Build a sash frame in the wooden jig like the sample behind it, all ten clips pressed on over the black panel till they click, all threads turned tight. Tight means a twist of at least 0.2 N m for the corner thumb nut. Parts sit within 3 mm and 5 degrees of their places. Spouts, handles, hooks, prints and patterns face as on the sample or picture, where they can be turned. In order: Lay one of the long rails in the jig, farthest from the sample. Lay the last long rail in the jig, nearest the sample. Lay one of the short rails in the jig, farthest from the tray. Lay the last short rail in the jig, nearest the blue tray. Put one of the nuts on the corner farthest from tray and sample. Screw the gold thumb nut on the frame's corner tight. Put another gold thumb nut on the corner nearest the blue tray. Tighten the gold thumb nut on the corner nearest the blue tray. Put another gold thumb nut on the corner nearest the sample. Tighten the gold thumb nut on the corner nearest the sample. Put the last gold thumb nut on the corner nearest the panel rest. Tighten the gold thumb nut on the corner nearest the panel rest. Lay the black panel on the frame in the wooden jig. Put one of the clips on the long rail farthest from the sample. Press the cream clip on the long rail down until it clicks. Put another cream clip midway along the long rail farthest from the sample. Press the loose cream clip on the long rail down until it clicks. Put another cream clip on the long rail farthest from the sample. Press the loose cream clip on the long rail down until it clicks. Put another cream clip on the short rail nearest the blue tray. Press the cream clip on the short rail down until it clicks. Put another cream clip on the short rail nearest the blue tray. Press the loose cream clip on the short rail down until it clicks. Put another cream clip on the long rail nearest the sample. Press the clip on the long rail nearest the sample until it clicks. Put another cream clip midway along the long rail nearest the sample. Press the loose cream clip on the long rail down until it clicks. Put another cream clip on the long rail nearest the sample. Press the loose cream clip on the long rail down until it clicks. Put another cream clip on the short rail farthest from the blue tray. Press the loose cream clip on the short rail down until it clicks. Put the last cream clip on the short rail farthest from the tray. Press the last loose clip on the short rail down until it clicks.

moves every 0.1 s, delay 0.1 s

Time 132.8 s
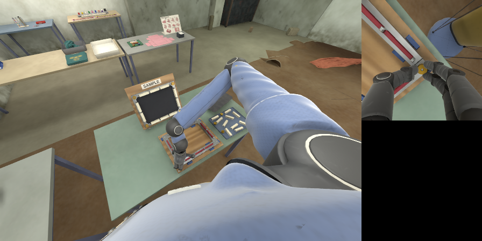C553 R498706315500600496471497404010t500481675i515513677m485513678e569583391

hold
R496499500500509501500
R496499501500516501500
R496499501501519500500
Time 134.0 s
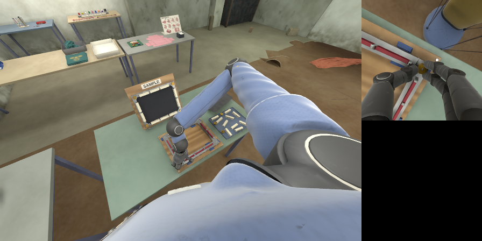C553 R498706316499600497441497419010t500481675i515514678m485512678e570584391

R499499498500499500500t500510496i500492497m500492497
R499498498500495500500t500499500i500501500m500501500
R499497498500492500500t500498500i500502500m500502500
R499495499500488500500t500498500i500503500m500503500
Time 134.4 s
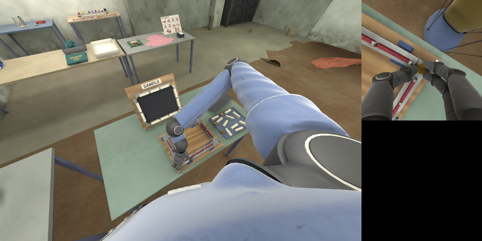C553 R498706315500600496450497414015t500478675i515516678m485514678e570584390

R499492499501487501500i500503500
R499489498501491501500t500499500
R501487499500496500500t500497500i500505500m500505500
R506484506500497499500t500497501i500507500m500509500
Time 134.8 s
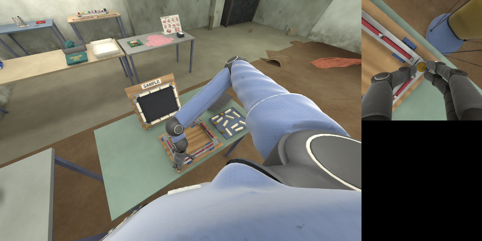C553 R498702315500600497462497408020t500476675i515520678m485517678e570581391

R513481514500494500500e530477499
R523485526500489500500e552474495
R533492536500484500500e570476487
R539496542500481500500t500499500m500501500e579478480
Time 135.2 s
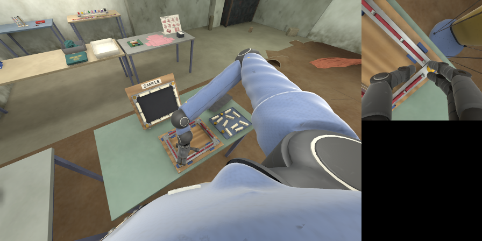C553 R508696326500600497477497403029t500474676i515525678m485525678e588571389

R541498544500480500500e578479475
R542498546501480500500e573480471
R542499547501479500500
R542498547501478500500
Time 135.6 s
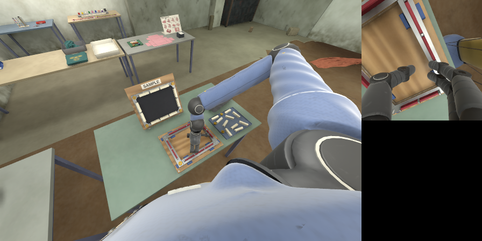C553 R525696345501600496506496400030t500473676i515525678m485525678e617563377

R542498547501478500500
R543498547501479499500e545487470
R544499547501479499500e538487472
R543499548501479500500e534488473
